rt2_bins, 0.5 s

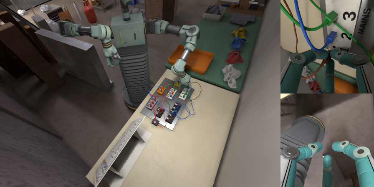R 436 -120 354, 0 0 -100, 0 -100 0, 23, tips 0 -19 146, 17 9 147, -17 10 147. L 512 461 83, 7 51 -86, -13 -85 -51, 9, tips 0 15 146, 11 0 143, -12 0 143. Base. Camera 1173 82 947, -60 -4 -80, 7 99 -10

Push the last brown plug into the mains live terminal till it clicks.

0 128 128 128 128 128 128 214 128 128 128 128 128 128 128 128 128 127 130 126 134 128 128 255 128 128 128 128 128 128 128 128 128 128 128 128
